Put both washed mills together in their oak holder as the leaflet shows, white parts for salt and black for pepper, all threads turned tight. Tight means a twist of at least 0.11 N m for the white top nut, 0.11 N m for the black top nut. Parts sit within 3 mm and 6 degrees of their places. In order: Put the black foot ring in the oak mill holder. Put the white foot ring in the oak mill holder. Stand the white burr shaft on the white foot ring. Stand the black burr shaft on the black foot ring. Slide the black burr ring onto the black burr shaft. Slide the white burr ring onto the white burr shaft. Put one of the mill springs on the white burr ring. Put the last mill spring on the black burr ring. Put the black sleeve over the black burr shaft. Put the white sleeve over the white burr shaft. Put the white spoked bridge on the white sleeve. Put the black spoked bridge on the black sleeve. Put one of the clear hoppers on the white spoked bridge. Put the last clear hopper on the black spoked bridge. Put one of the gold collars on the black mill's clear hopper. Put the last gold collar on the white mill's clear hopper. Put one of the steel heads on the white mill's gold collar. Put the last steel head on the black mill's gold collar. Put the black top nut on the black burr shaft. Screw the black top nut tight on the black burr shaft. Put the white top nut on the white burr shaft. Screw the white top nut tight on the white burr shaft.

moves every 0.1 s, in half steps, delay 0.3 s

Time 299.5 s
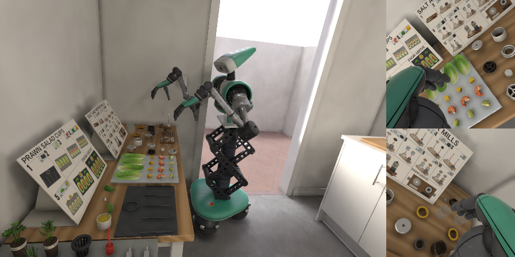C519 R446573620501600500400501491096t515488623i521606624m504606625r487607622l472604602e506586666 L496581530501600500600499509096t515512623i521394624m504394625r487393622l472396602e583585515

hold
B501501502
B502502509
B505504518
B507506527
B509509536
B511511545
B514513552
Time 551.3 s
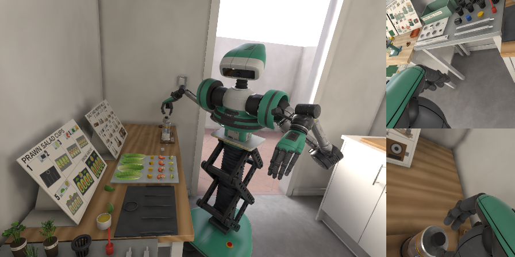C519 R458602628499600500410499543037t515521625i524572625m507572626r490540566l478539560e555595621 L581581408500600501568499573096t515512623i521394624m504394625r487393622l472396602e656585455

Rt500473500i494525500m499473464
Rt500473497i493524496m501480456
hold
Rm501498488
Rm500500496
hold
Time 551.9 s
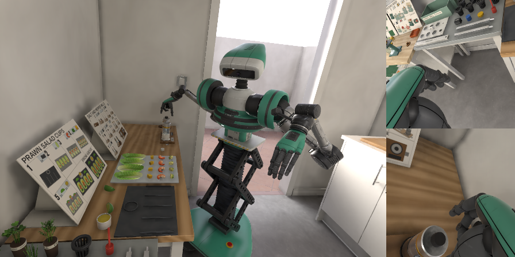C519 R458602628499600500410499543061t515496625i518599626m505545590r490540566l478539560e555595621 L581581408500600501568499573096t515512623i521394624m504394625r487393622l472396602e656585455

hold
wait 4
R487490490500498500500t500509502i499489502
R472482481500494500500t500514502i499484502
R455492466500484500500t500515501i500483501
R448508453500474500500t500511500i500488500
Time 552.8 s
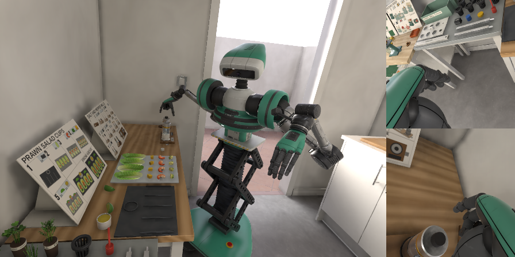C519 R458602628499600500410499543071t515488623i516605624m506543575r490540566l478539560e553595622 L581581408500600501568499573096t515512623i521394624m504394625r487393622l472396602e656585455

R451516445500466500500t500509499i500488500
R461518445500464500500t500511500i500487500
R469520444500464500500t500512500i500489500
R475524444499464502500t500511500i500495500
R481526443499464502500t500501500i500497500
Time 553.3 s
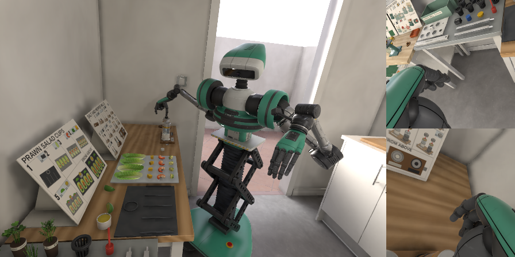C519 R446602617500600500403500522040t515508624i515581625m506543575r490540566l478539560e542594627 L581581408500600501568499573096t515512623i521394624m504394625r487393622l472396602e656585455

R486526439499464502500t500511498i501486497m500500498r500500498l501500498e491496506
R491526438499464502500t500501500i500498500m500501500r499500500l501500500e492496504
R499528439500464500500t500503500i500498500r499500500
R503528440500464500500i499506502r500500501l500500501
R507530440500462500500
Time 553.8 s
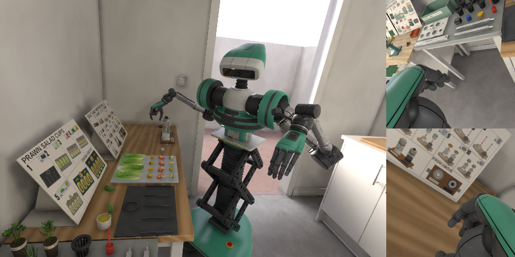C519 R441608603500600500400500492024t515518624i515570625m506543574r490540566l479539559e539594628 L581581408500600501568499573096t515512623i521394624m504394625r487393622l472396602e656585455

R512530441499462502500i500502500
R518530443497464500500
R522530444498464499500
R525530446500464500500
R528530446499464502500
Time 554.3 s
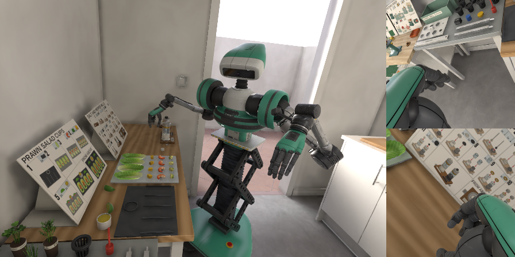C519 R442616586500600501409500459022t515521624i515572626m506544574r490540566l479539559e537594628 L581581408500600501568499573096t515512623i521394624m504394625r487393622l472396602e656585455

R531532448500464500500
R533534452500464500500
R537536455500464500500
R544540455498466499500
R547546455498470499500
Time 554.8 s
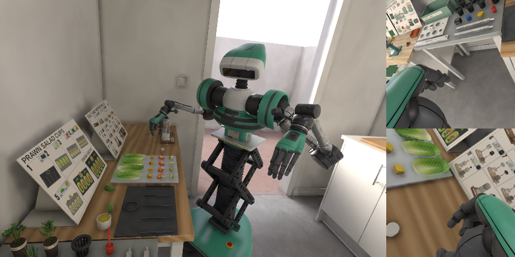C519 R450626570500600501430500429022t515521624i516572625m506544575r490540566l479539559e537593629 L581581408500600501568499573096t515512623i521394624m504394625r487393622l472396602e656585455

R538544466498480499500
R523538480
R512522491500498500500
hold
R500500500
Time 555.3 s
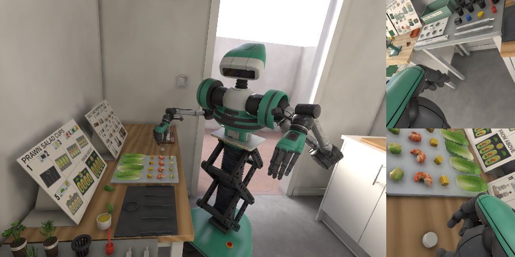C519 R460637560501600500450500413022t515521624i516572625m506544575r490540566l479539559e539593628 L581581408500600501568499573096t515512623i521394624m504394625r487393622l472396602e656585455

hold
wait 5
R502510501
R503520500
R503524500
R502522501
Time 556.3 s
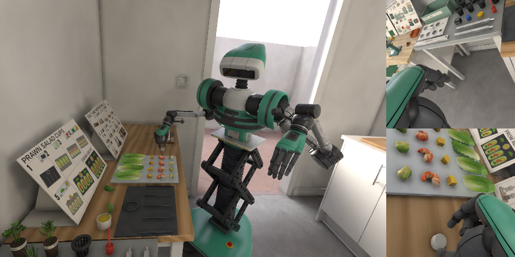C519 R461639559500600500450500413022t515521624i516572625m506544575r490540566l479539559e540593628 L581581408500600501568499573096t515512623i521394624m504394625r487393622l472396602e656585455

hold
R500504500
hold
hold
Rt500503500i500498500
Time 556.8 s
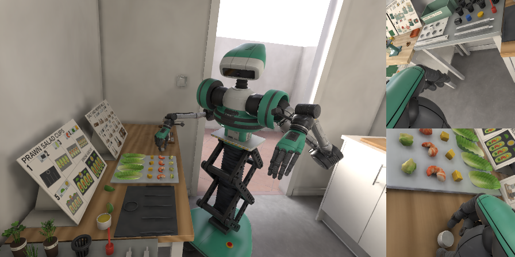C519 R462644559500600500450500413022t515521624i516572625m506544575r490540566l479539559e541594628 L581581408500600501568499573096t515512623i521394624m504394625r487393622l472396602e656585455

Rt500505500i500496500
Rt500505500
Rt500504500i500495500
Rt500504500i500495500
Rt500504500
Rt500504500i500495500
Rt500501499i500498499
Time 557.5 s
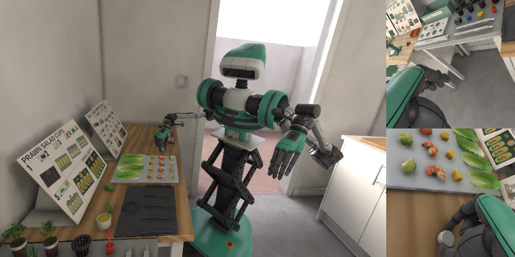C519 R461644559500600500450500413014t515527624i516567625m506544575r490540566l479539559e541594628 L581581408500600501568499573096t515512623i521394624m504394625r487393622l472396602e656585455

Rt500505498i500494498m500500498r500500498l500500499
Rt500507498i500493498m500500497r500500497l500500497
R499496502l501500497
R498478503m500500497r500500497
R494456508m500500497r500500497l501501498
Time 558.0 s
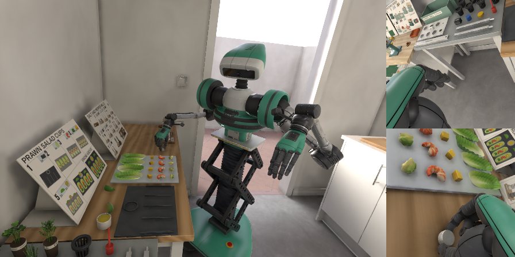C519 R461644559500600500450500413011t515529624i515564625m506544573r490540564l479539558e541594628 L581581408500600501568499573096t515512623i521394624m504394625r487393622l472396602e656585455

R482434524m500500497l500500498
R474422541m500500497r500500497l500500498
R471418556m500500497l500500498
R471420566
R476422572m500500497r500501498l500501498
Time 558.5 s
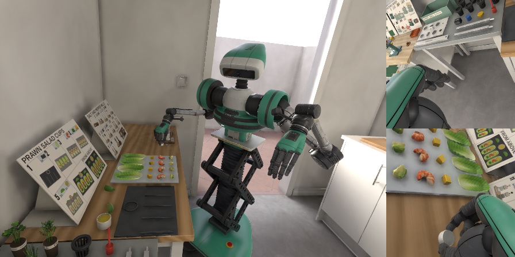C519 R458631564500600500450500413011t515529624i515564625m506544569r490540560l479540555e538591630 L581581408500600501568499573096t515512623i521394624m504394625r487393622l472396602e656585455

R483424575e494510495
R494428581e497514490
R503432582r499502499l500501500
R514444581
R523458575
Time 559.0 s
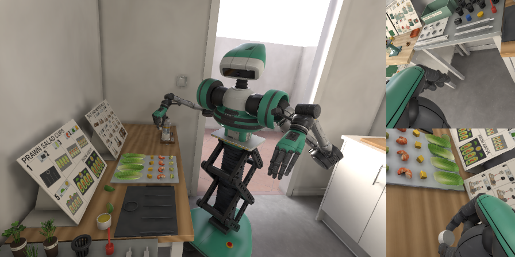C519 R453610583500600500450500413011t515529624i515564625m506544565r490541558l479541552e537590631 L581581408500600501568499573096t515512623i521394624m504394625r487393622l472396602e656585455

R522486554
R516508532
R506512515
hold
hold
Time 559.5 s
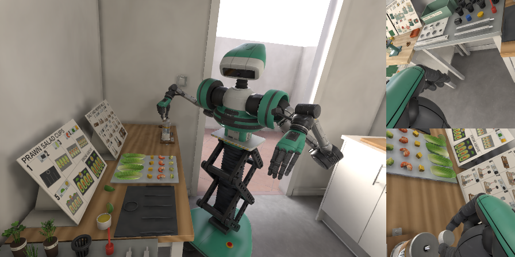C519 R457602599500600500450500413011t515529624i515564625m506544565r490542557l478541552e542589631 L582581408500600501568499573096t515512623i521394624m504394625r487393622l472396602e656585455

hold
R512500501
R519502502
R520504503
R516504502
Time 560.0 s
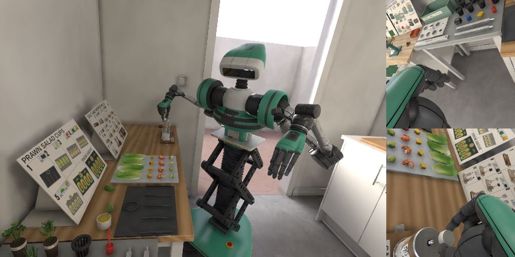C519 R458603600500600500450500413011t515529624i515564625m506544565r490542557l478541552e542589631 L581581408500600501568499573096t515512623i521394624m504394625r487393622l472396602e656585455

R509506502
R503508500
R500510500
R500512500
R500512500
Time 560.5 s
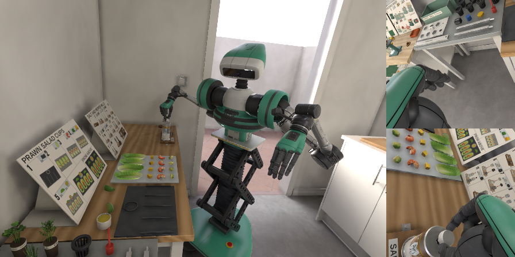C519 R462605600500600500450500413011t515529624i515564625m506544565r490542557l478541552e547589629 L581581408500600501568499573096t515512623i521394624m504394625r487393622l472396602e656585455

R500512500
R500508500
hold
hold
Rt500503499i500497499m500500501r500500501l500500501
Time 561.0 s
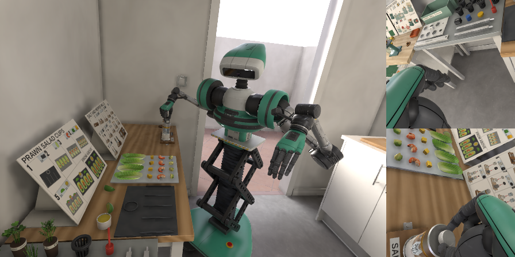C519 R462607600500600500450500413011t515529624i515564625m506544565r490542557l478541552e547590628 L581581408500600501568499573096t515512623i521394624m504394625r487393622l472396602e656585455

Rt500496500i500504500m500500502r500499502l500500502
Rt498495500i501505500m500500503r500499503
Rt493497500i507503500m500500503l501499502
Rt488502500i512498500m500500503r500500502l501499502
Rt486507500i514494500
Rt490508500i509492500m500500502r500500501
Rt497508500i502492500r500500501l500500501
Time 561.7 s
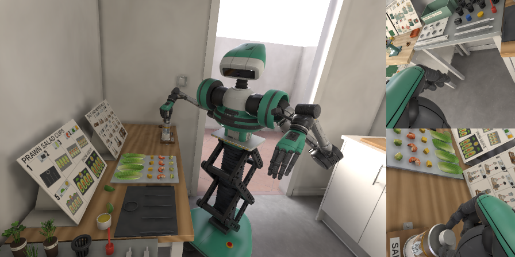C519 R462608600500600500450500413016t508525624i522568625m506544569r490541561l478541555e548590628 L581581408500600501568499573096t515512623i521394624m504394625r487393622l472396602e656585455

Rt504509500i496491499r500500501
Rt508509499i495491498m500500501r500500501l500500501
Rt508505500i496494498
Ri496495498r500500501
Rt508504499i495496498
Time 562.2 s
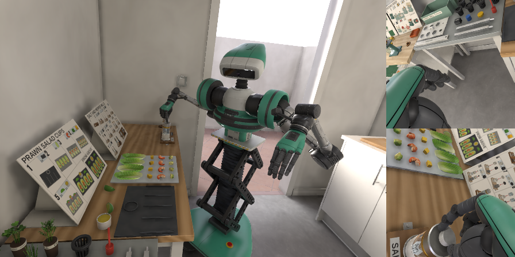C519 R462608600500600500450500413001t501535624i528558625m506544571r490541562l478540557e548590628 L581581408500600501568499573096t515512623i521394624m504394625r487393622l472396602e656585455

Rt509504499i495496498
Rt509505498i494496497
Rt510505498i494495497m500500501l501500501
R500500500t509506498i494494498
Rt509507498i495493498
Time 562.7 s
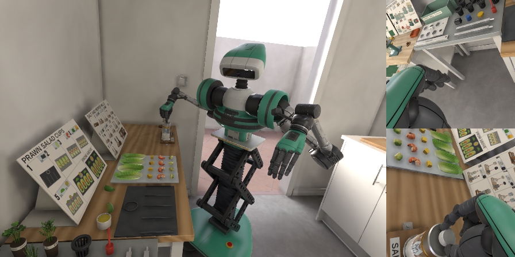C519 R462608600500600500450500413006t505532624i524561626m506544571r490541563l478540557e548590628 L581581408500600501568499573096t515512623i521394624m504394625r487393622l472396602e656585455

Rt507508498
Rt503499500i498501500
Rt501496500i499504500
Rt500496500i500505500
Rt496497500i504503500
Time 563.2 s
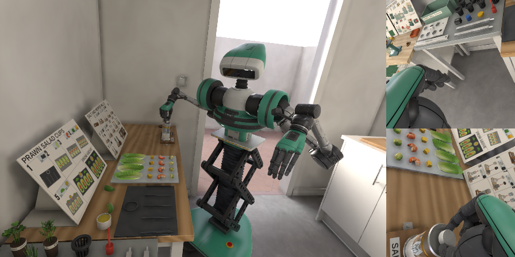C519 R462608600500600500450500413010t514529625i516564625m506544572r490541563l479540558e548590628 L581581408500600501568499573096t515512623i521394624m504394625r487393622l472396602e656585455

Rt490501500i510500500
Rt486505500i514495500
Rt487508500i512493500
Rt494508499i505492499
Rt502509499i498492499
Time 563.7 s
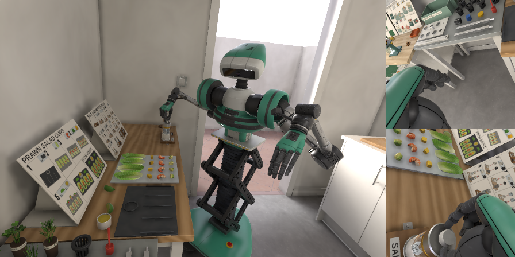C519 R462608600500600500450500413016t508525625i522567626m506544572r490541563l479540558e548590628 L581581408500600501568499573096t515512623i521394624m504394625r487393622l472396602e656585455

Rt507510499i494491498
Rt508506500
hold
Rt508504499i496495498
Rt509504499i495496498
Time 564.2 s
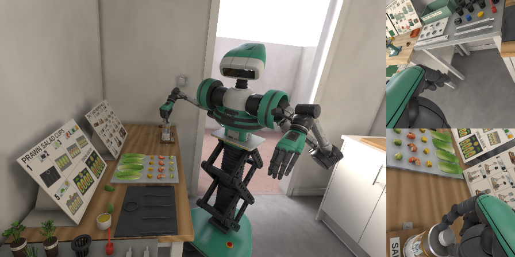C519 R462608600500600500450500413001t501535624i528558625m506544572r490541563l479540558e548590628 L581581408500600501568499573096t515512623i521394624m504394625r487393622l472396602e656585455

Rt510504499i494496498
Rt510505498i494495497
Rt510506498i494494498
Rt510507498i495494498
Ri496493498
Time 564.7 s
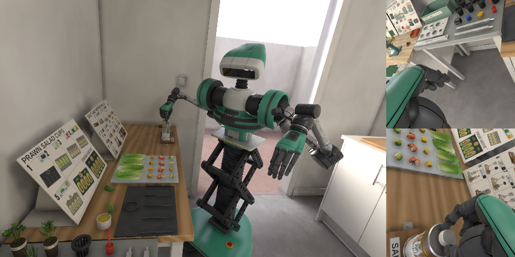C519 R462608600500600500450500413008t507531625i522562626m506544572r490541563l479540558e548590628 L581581408500600501568499573096t515512623i521394624m504394625r487393622l472396602e656585455

Rt504500500i497501500
Rt502497500i499503500
Rt501495499i500505500
Rt498497499i502504499
Rt492499500i508501500
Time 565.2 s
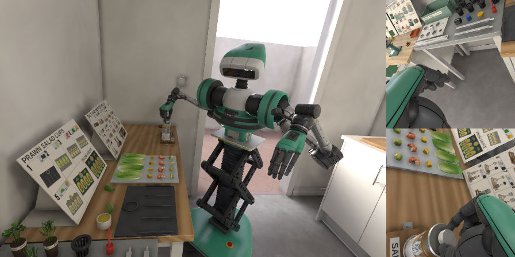C519 R462608600500600500450500413012t514528625i515565626m506544572r490541563l479540558e548590628 L581581408500600501568499573096t515512623i521394624m504394625r487393622l472396602e656585455

Rt486504500i512496500
Rt486507500i513493500
Rt492508500i508492500
Rt499509500i501492499
Rt506509499i496491498
